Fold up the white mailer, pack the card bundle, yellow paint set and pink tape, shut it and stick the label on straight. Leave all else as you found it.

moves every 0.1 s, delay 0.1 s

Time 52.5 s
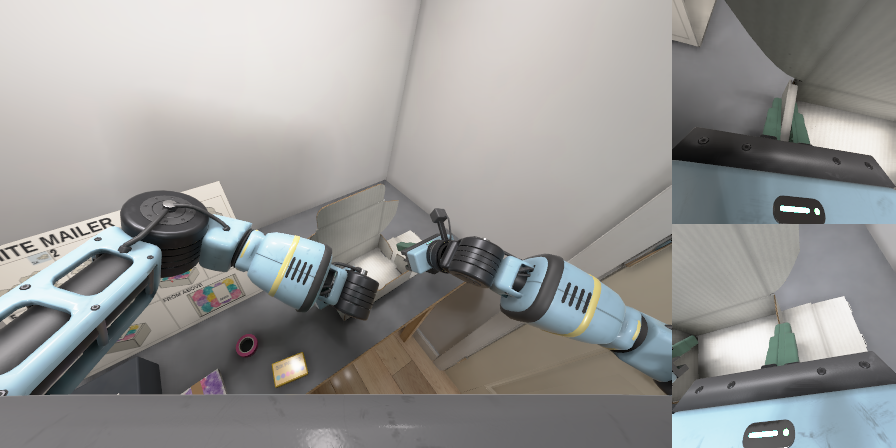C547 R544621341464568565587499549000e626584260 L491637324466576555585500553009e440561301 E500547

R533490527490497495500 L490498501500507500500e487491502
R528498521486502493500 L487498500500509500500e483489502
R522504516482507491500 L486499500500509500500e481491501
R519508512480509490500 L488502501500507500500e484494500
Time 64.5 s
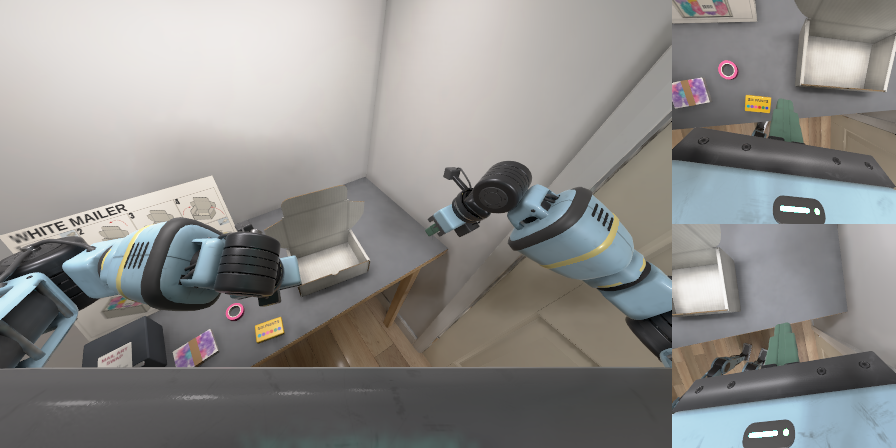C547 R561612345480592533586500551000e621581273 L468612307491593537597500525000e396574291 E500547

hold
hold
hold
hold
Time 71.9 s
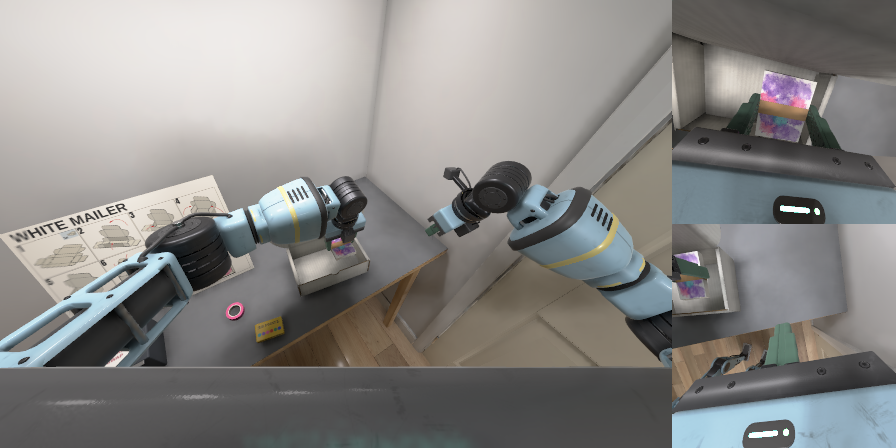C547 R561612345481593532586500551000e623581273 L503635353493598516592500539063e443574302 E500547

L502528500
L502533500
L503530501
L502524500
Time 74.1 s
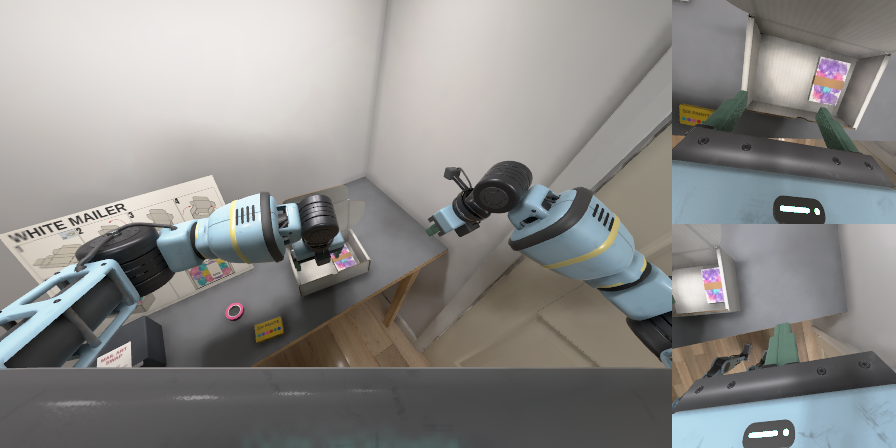C547 R561612345480593532586500551000e623580272 L486629331492597522593499537096e416576298 E500547

L468501462502501502500e466500485
L469500462502501501500e466501483
L468501461502501501500e467501482
L468501462502501501500
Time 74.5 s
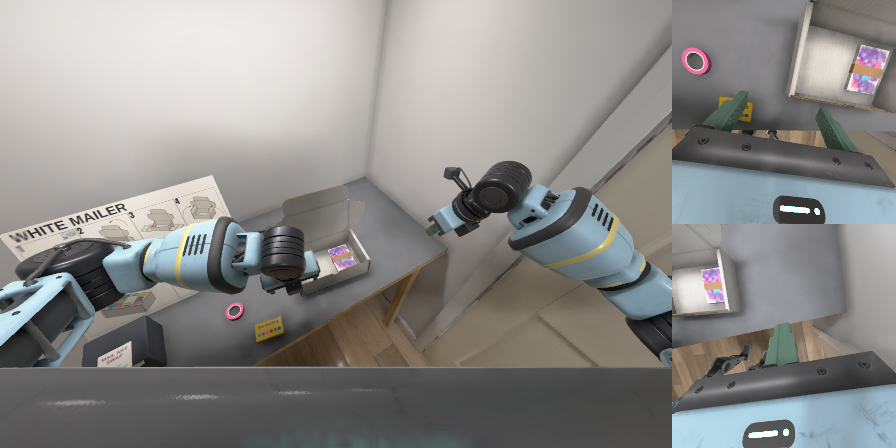C547 R561612345480593532586500551000e623581272 L472629314491596526594499535096e401577291 E500547

L469505464502501501500
L477519473501501501500
L486532483500501501500
L494524493
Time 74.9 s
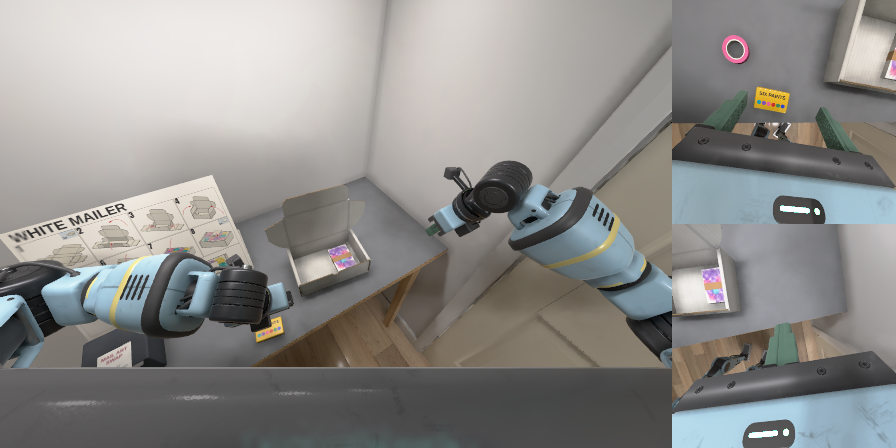C547 R561612345481593533586500551000e623580273 L460632299491595529594499533096e388578281 E500547

hold
L500500500
hold
L500502500
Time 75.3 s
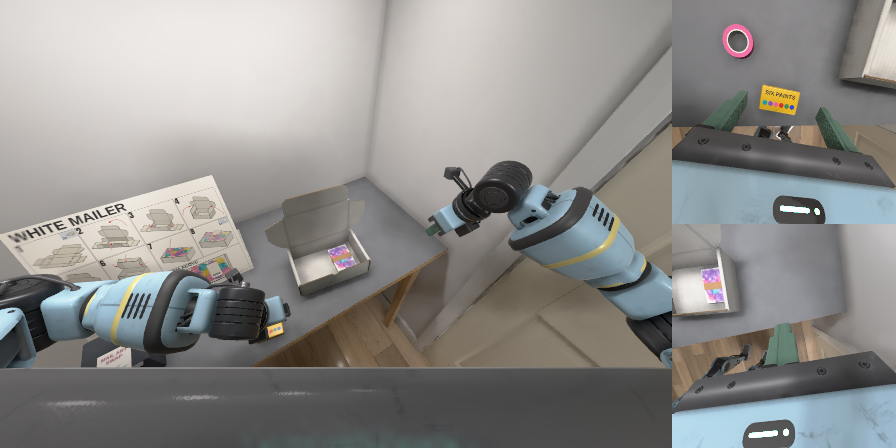C547 R561612345481593533586500551000e623580272 L458638297490595529595500533096e387581278 E500547

L499512500500499500500
L499521499e501506496
L498524498500499500500e501507496
L498522499e501508496
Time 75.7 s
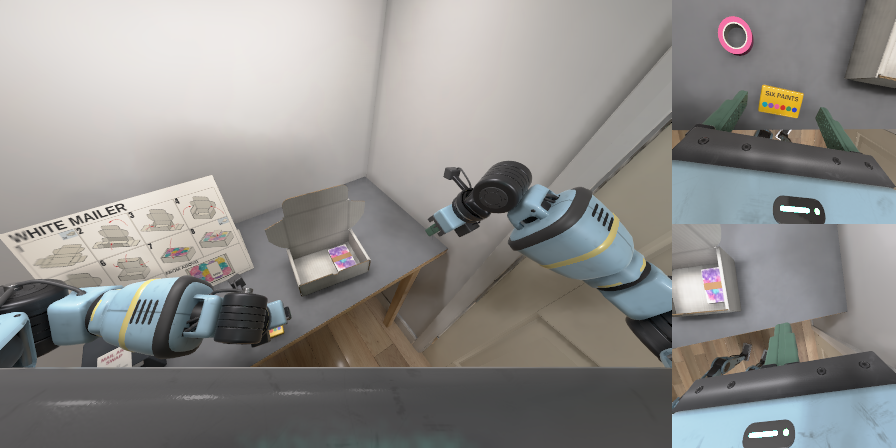C547 R561612345481593532586500551000e623580272 L458643297490595529594500533096e387583277 E500547

L499521499e502509496
L500518500501500500469e502507496
L500512500
hold
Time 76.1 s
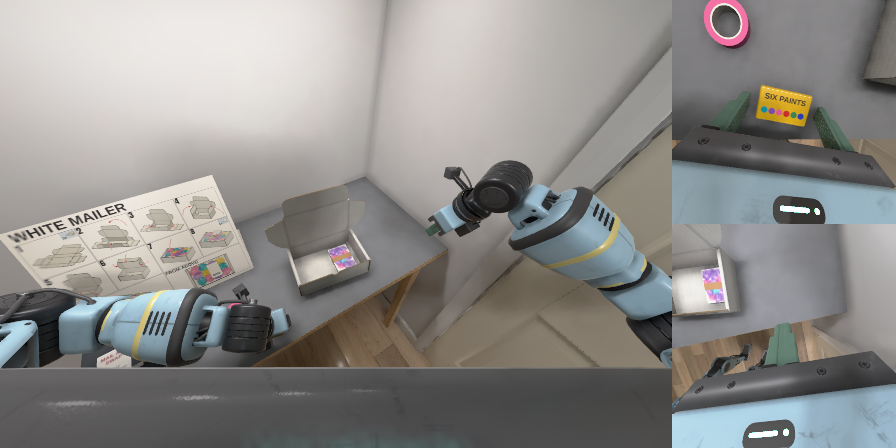C547 R561612345481593533586500551000e623580272 L458652297489595529594500534089e387586275 E500547

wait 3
L500500500500500500495
hold
L500496500
L500476500
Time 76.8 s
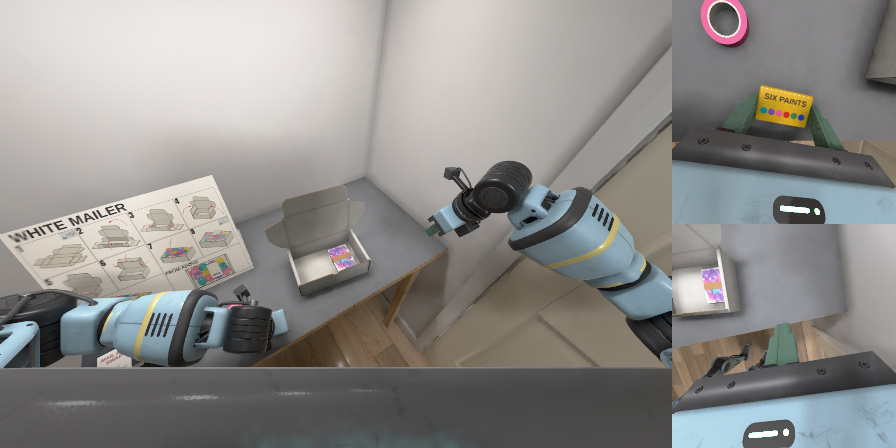C547 R561612345481593532586500551000e623580272 L458653297490595529594500534069e388587275 E500547

L500456501
L502447504e499478514
L505450510e504477518
L513467525499499500500e513485520
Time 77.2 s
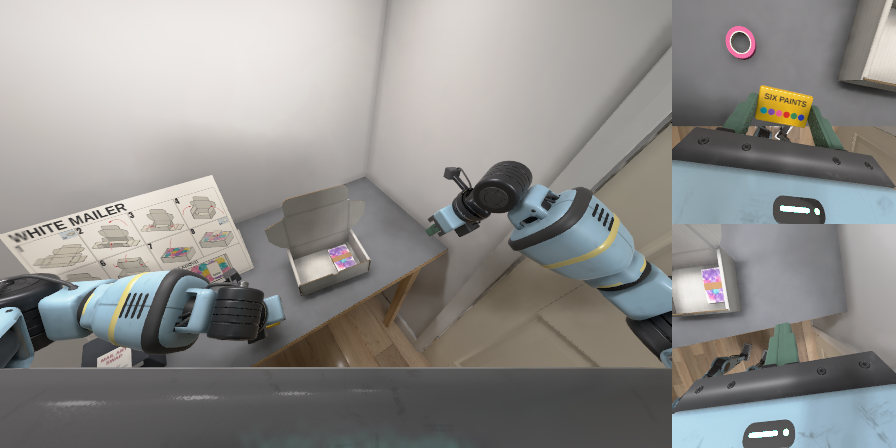C547 R561612345481593532586500551000e623580272 L458635298490595530594499534069e386580278 E500547

L520486540499498500500e522492521
L523496547500498500500e526496521
L523499548e527497519
L523501548501499500500e528497518
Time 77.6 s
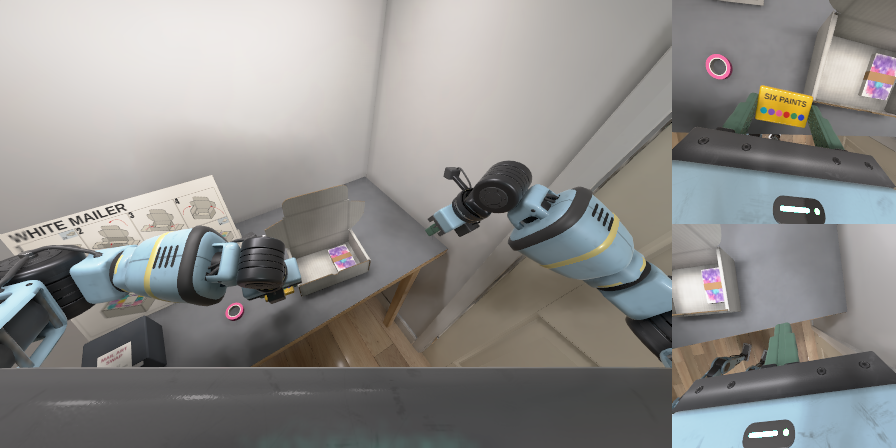C547 R561612345481593532586500551000e623580272 L466629315489595528593500536069e395576287 E500547

L523500549
L524500550501499500500
L524502550500498499500
L520512542
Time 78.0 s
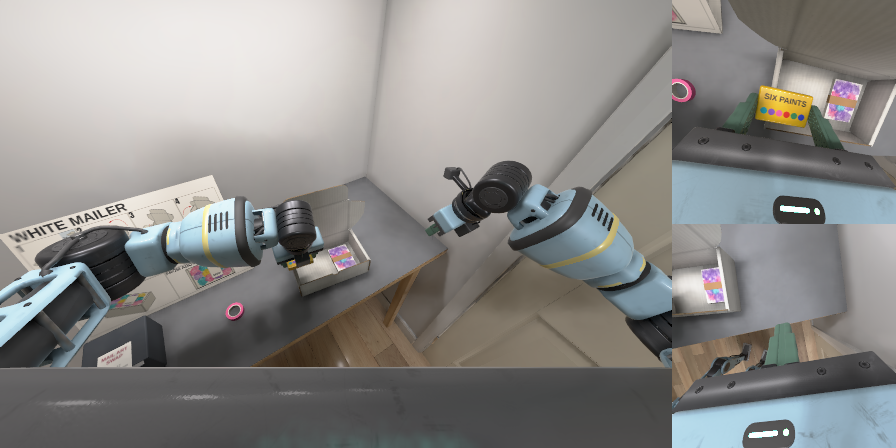C547 R561612345481593532586500551000e623580272 L477629337488595528592501538069e408575295 E500547

L514521531501499500500
L507517516
hold
hold
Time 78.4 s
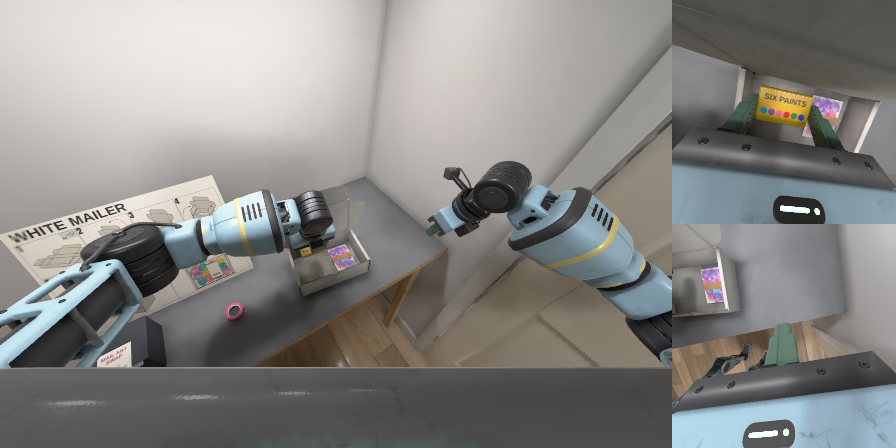C547 R561612345481593532586500551000e622581272 L482635348488595528592500540069e420576298 E500547

hold
L500501500
hold
L500508500e500500500
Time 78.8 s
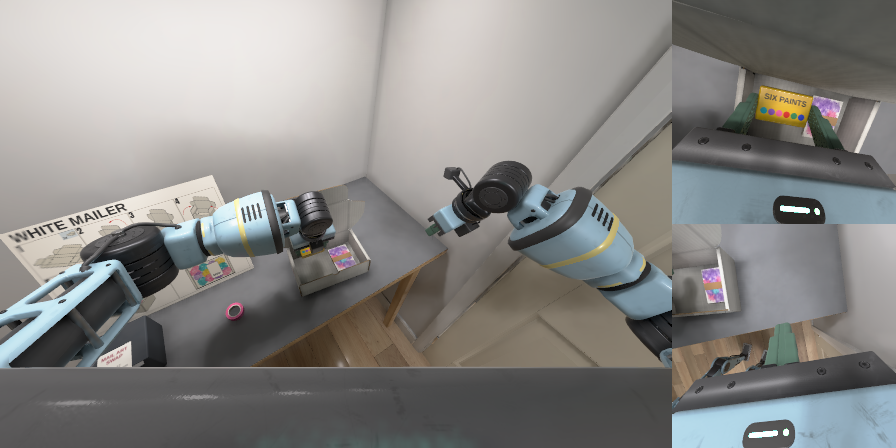C547 R561612345481593532586500551000e623580272 L482635348488595528592500539069e420576298 E500547

L499522500e502506498
L498531500
L499532500
L499526499
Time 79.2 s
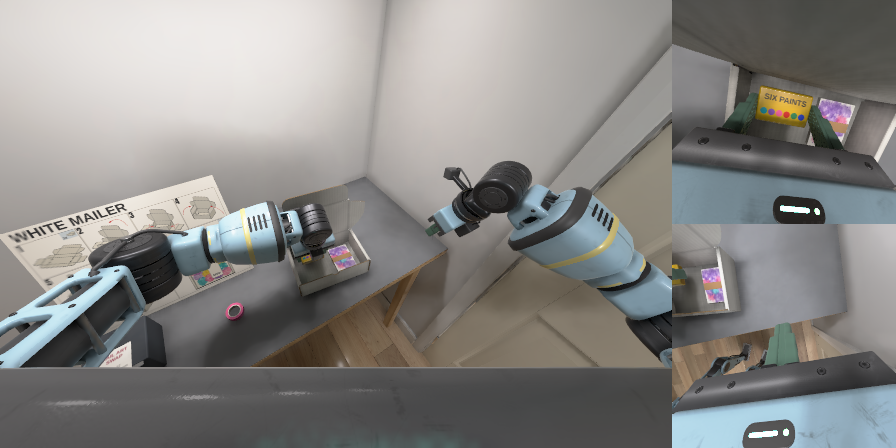C547 R561612345481593532586500551000e623581272 L482643348488595528592500540069e421579297 E500547

L500519499
L500511500500501500510
L500505500500501500509
hold
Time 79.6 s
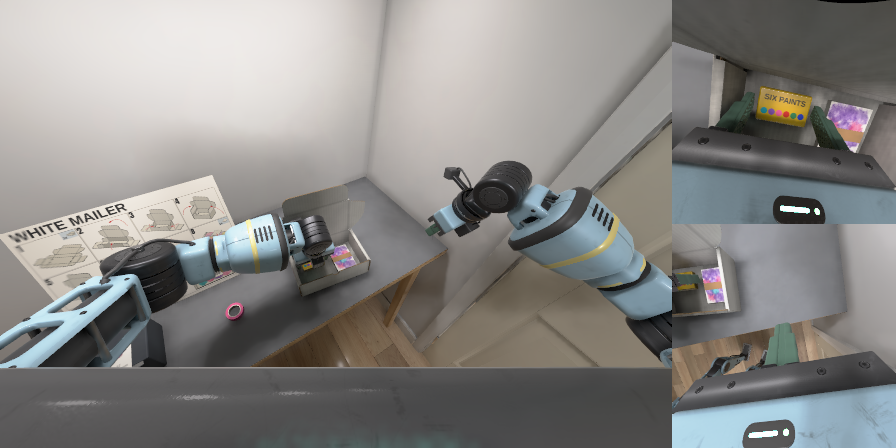C547 R561612345481593533586500551000e623580272 L481652348488595528592500539079e422583296 E500547

hold
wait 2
L500487500
L500466500e493483507
L497452498500499500494e488477508
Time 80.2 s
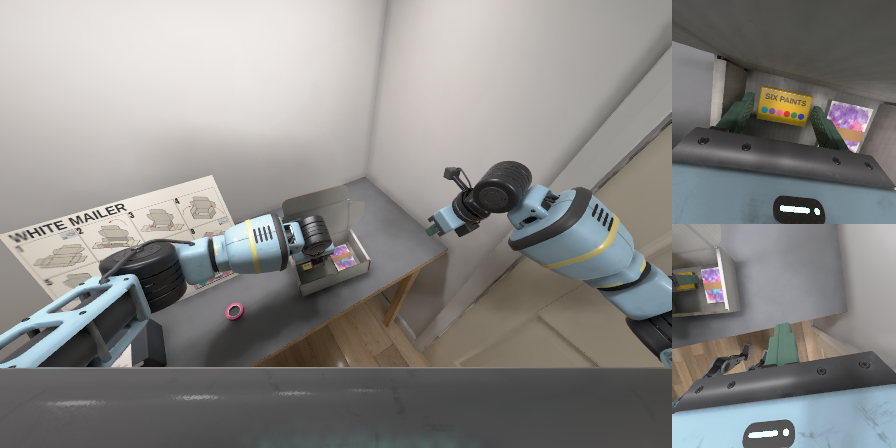C547 R561612345481593532586500551000e623581272 L481652348488595528592500539078e421583296 E500547

L492452493e483479505
L482464486500500500500e474485498
L469481477e463492490
L461494471
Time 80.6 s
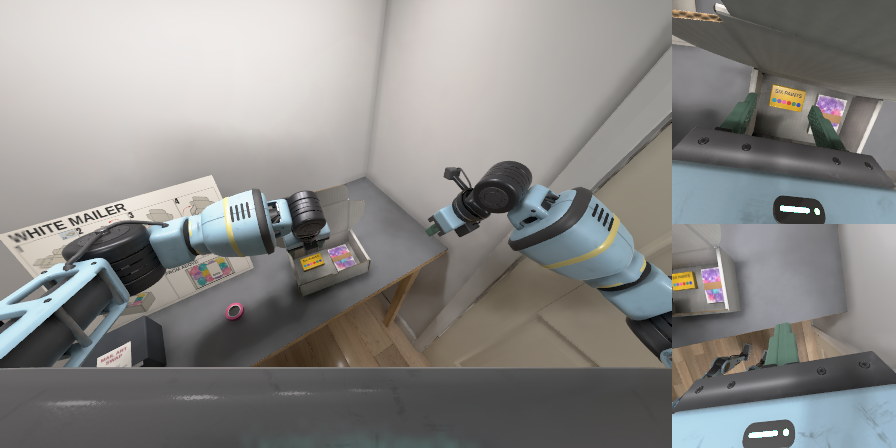C547 R561612345480593532586500551000e622580272 L477631345488595529592500539072e413574298 E500547

L460500469
L460499469
L459499468
L459499468e459492471
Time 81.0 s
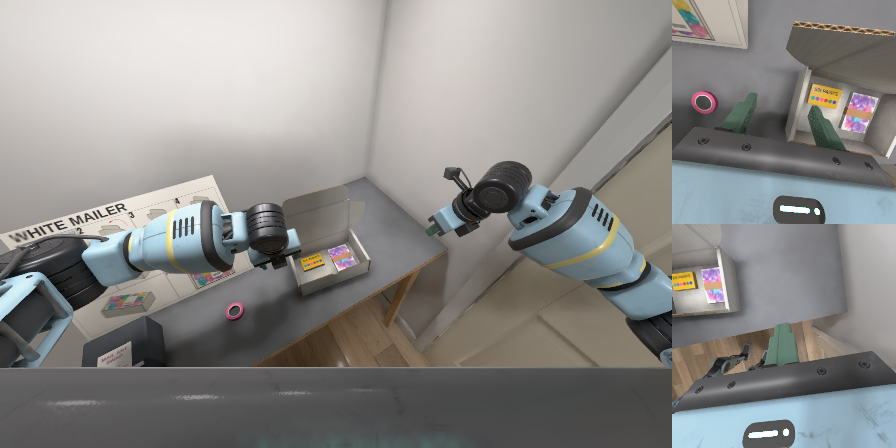C547 R561612345481593532586500551000e623580272 L462629333488595529592500539072e394573288 E500547

L460499469e461489470
L460500469
L460502469
L466511474
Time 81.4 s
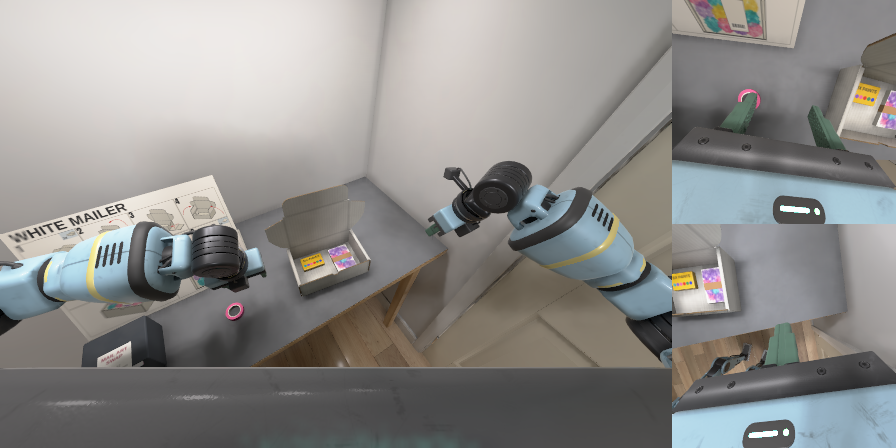C547 R561612345480593532586500551000e623581272 L444629319488595529592500539072e377570274 E500547

L478528482
L488529491
L496515497
hold
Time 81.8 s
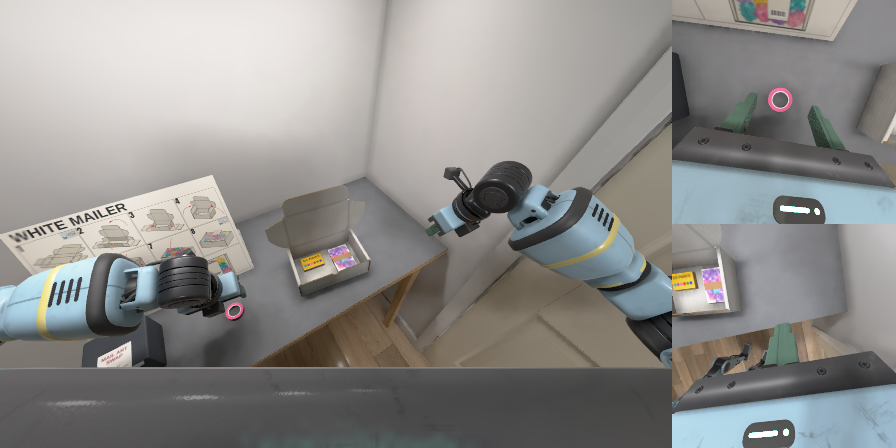C547 R561612345481593533586500551000e623581273 L432636309488595528592500539072e369570263 E500547

L500500500
hold
L500506500
L501517500
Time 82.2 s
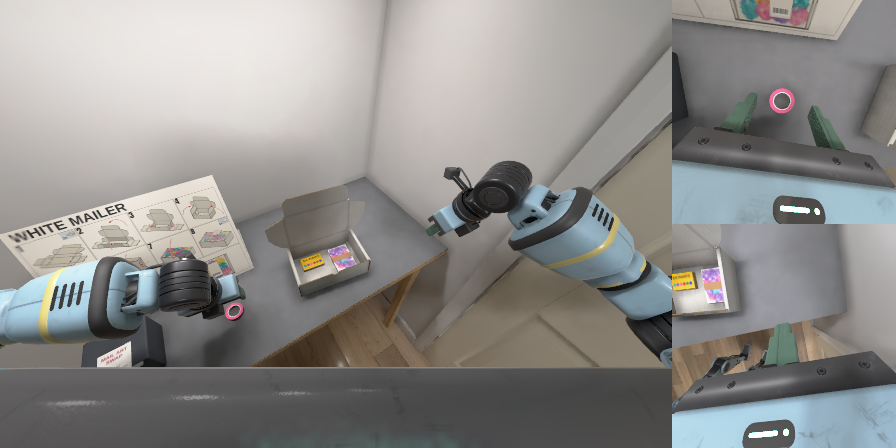C547 R561612345481593533586500551000e623580272 L431638308488595528592500539072e369570262 E500547

L500524500
L500524499e504507501
L500522499
L500520500
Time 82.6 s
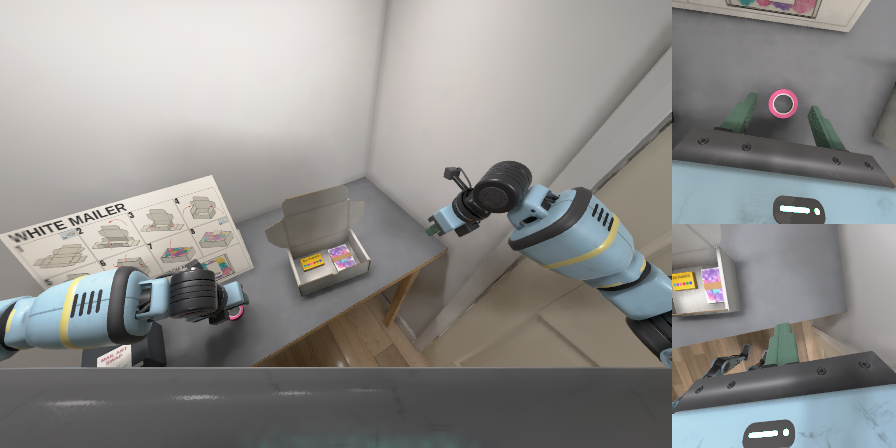C547 R561612345481593532586500551000e623580272 L431647308488595528592500539072e370574262 E500547

L500516500
hold
L500501500
L500500499500500500469
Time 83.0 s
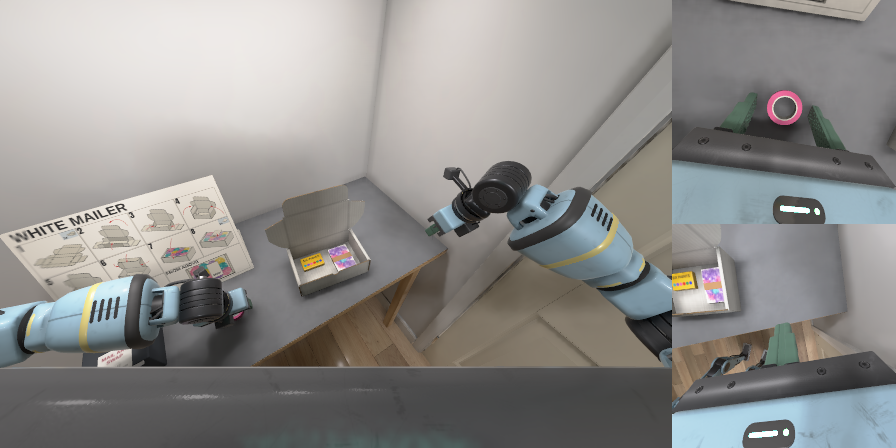C547 R561613345481593532586500551000e623581272 L431654309488595528592500539072e371576263 E500547

hold
hold
hold
hold
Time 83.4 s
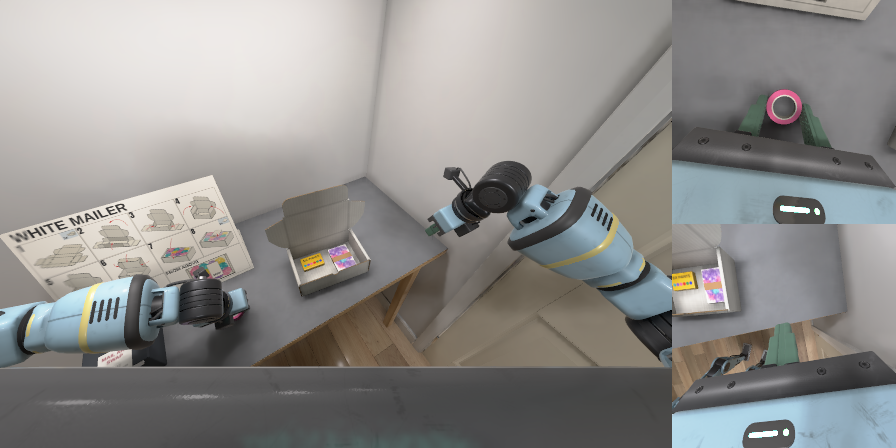C547 R561612345481593532586500551000e623581273 L431654308488595528592500539046e371576263 E500547

hold
L500496501
L500478501
L501459500
L502451500e493479503
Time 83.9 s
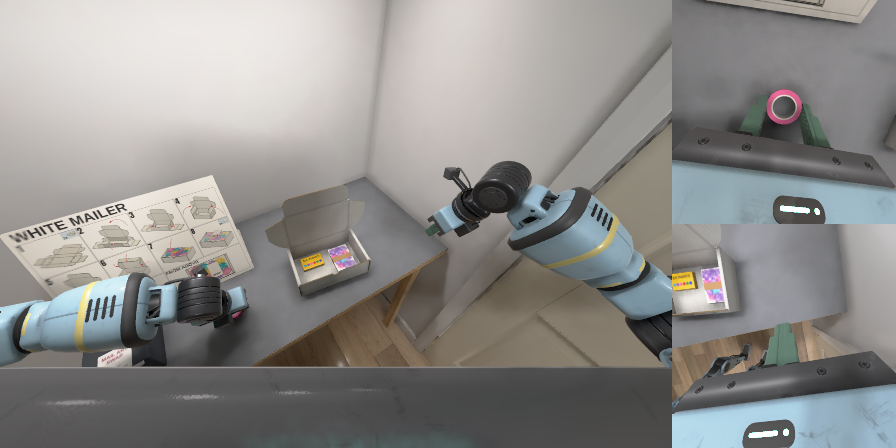C547 R561612345481593532586500551000e623581272 L431650308488595529592500539045e371575262 E500547

L506453503
L519467510
L534481517
L542493521
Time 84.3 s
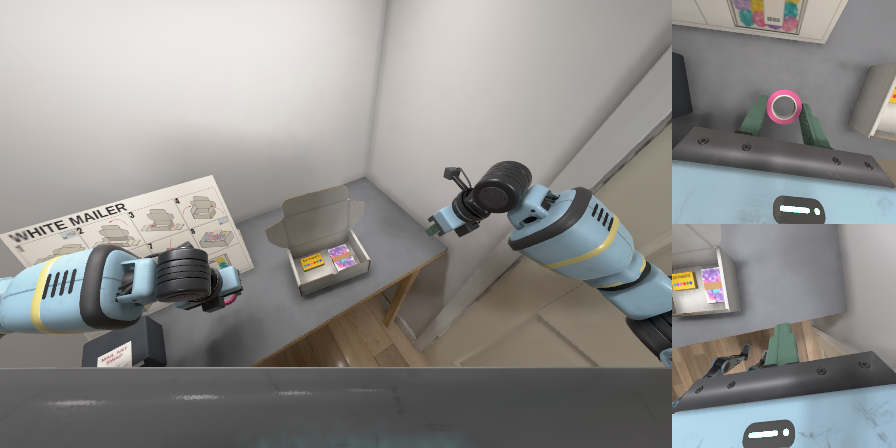C547 R561612345481593533586500551000e623580273 L435631310488595529592500539045e371568267 E500547

L544498523e537510537
L544500522e539508534
L544500522e541507531
L546501522e543507528
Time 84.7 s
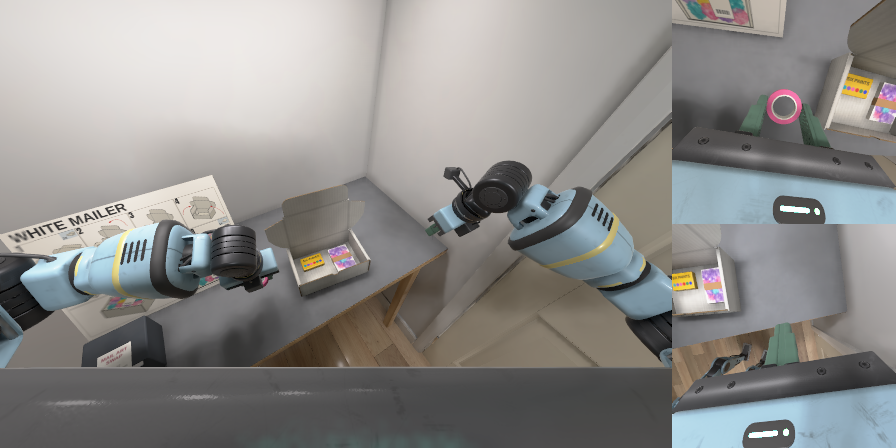C547 R561612345481593533586500551000e623580272 L454629320488595528592500539045e387573283 E500547

L547500523e545506525
L546500523e545503522
L543502522
L535512518
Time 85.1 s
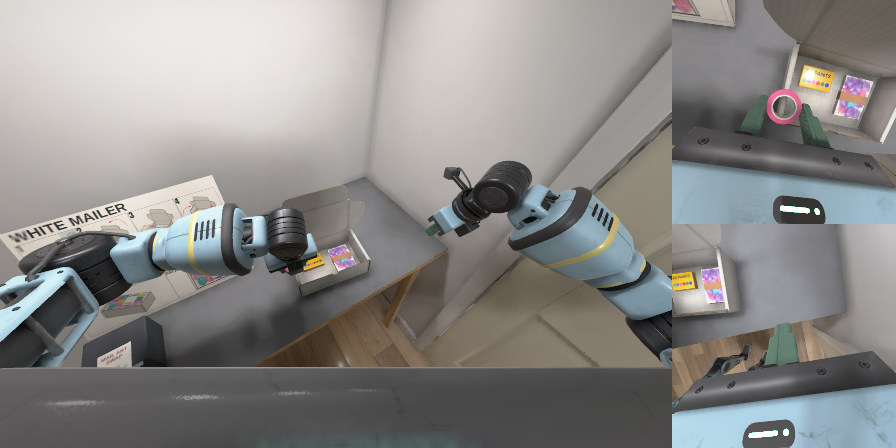C547 R561612345481593532586500551000e623580272 L472629329487595528592500539045e407575295 E500547

L526520513
L514517506
hold
hold
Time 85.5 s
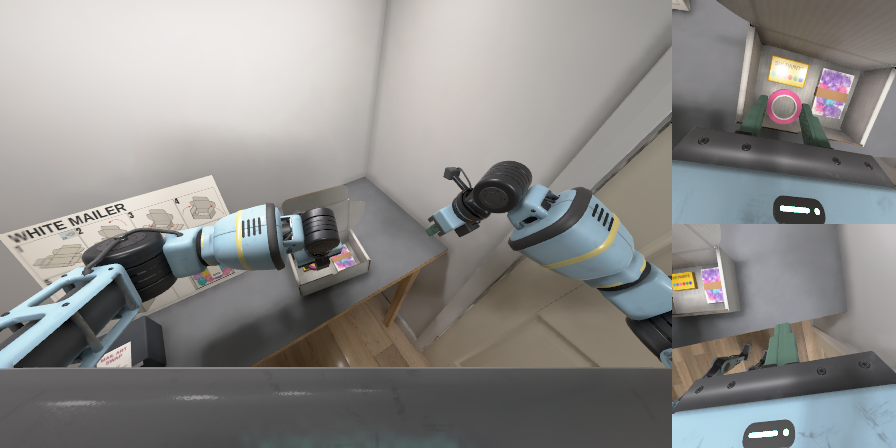C547 R561612345481593532586500551000e622580272 L486635336487595528592500539045e419578297 E500547

hold
hold
hold
L499515501
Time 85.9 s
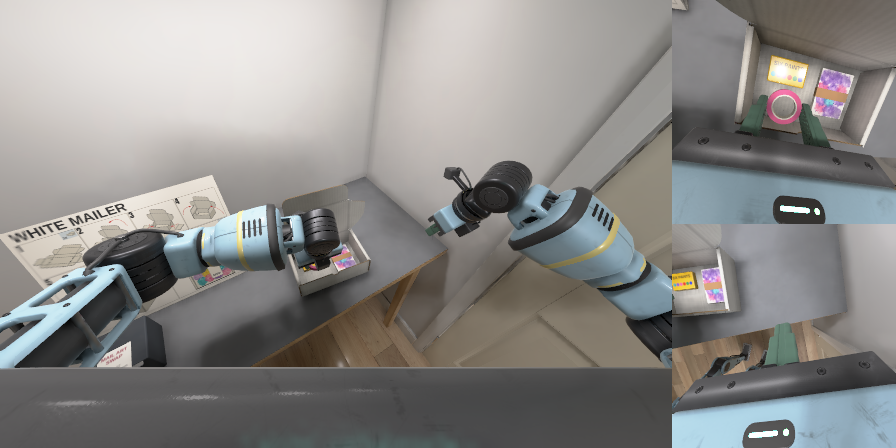C547 R561612345481593533586500551000e623580272 L486635336488595529592500539045e419578297 E500547

L498529501
L498533500e502512495
L498529501
L499523501
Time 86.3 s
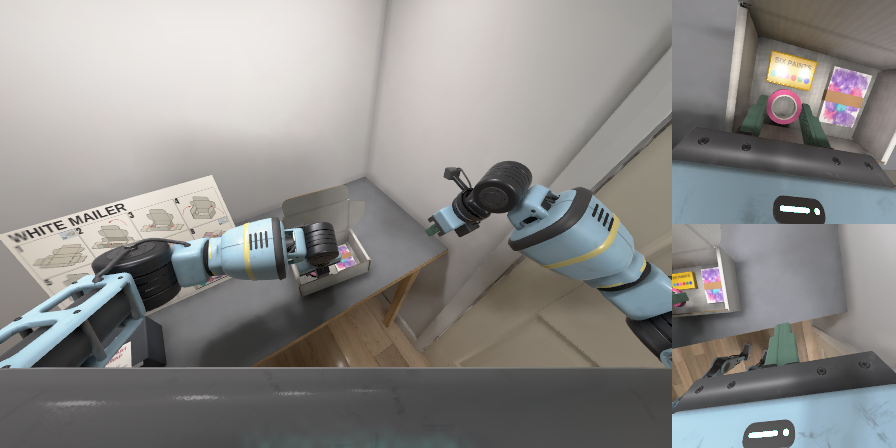C547 R561612345481593532586500551000e623581272 L486646336488595529592500539045e420582296 E500547

L500516500500500500510
L500508500
hold
hold
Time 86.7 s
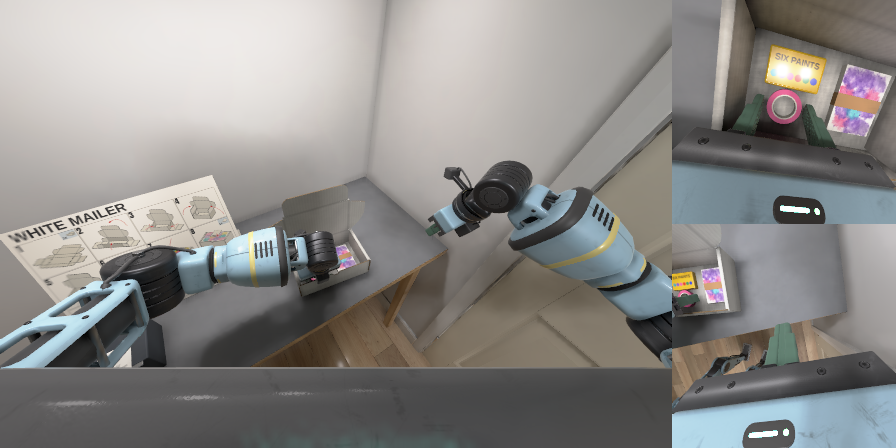C547 R561612345481593532586500551000e623580272 L485653337488595528592500539055e421586294 E500547

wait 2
L500496500
L500477500
L500456500500500500486e492480508
L498448501501502499500e490475509
